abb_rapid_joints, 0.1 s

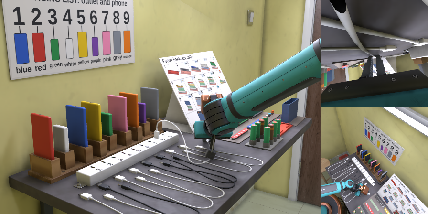R joints -2 -10 134 -78 35 104, 626 -104 16, 63 -54 -56, 65 76 0, 11. Base. Camera -55 753 384, 71 -67 -23, -69 -73 -1
MoveAbsJ [-2.3,-9.6,134.0,-78.5,35.4,103.5], vmax, fine, tool0;
g_MoveTo 10.7;
Set_base [0.0,0.0,0.0];

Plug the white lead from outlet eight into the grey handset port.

MoveAbsJ [-0.8,-10.4,130.8,-64.4,34.6,88.6], vmax, fine, tool0;
g_MoveTo 0.0;
Set_base [-0.2,0.2,0.0];
